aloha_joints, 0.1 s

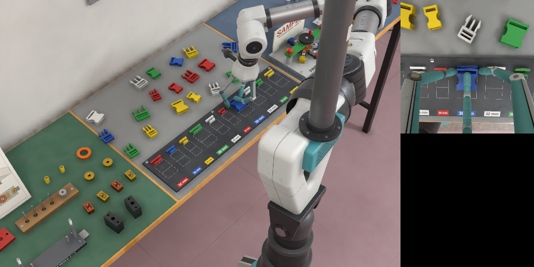R joints 75 80 -88 122 -106 75 -10, 396 -318 18, 12 -1 -99, -58 -81 -7, 44, tips 0 -35 199, 31 18 200, 14 -8 183. Torso joints 348. Camera -310 765 1362, 41 -51 -76, -79 -61 -1
[1.314, 1.388, -1.530, 2.131, -1.850, 1.306, -0.168, 0.25, 0.000, -0.035, 0.199, 0.031, 0.018, 0.200, 0.014, -0.008, 0.183, 0.348]

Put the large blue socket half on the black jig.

[1.314, 1.388, -1.530, 2.130, -1.849, 1.305, -0.168, 0.24, 0.000, -0.035, 0.199, 0.027, 0.015, 0.200, 0.013, -0.008, 0.183, 0.348]
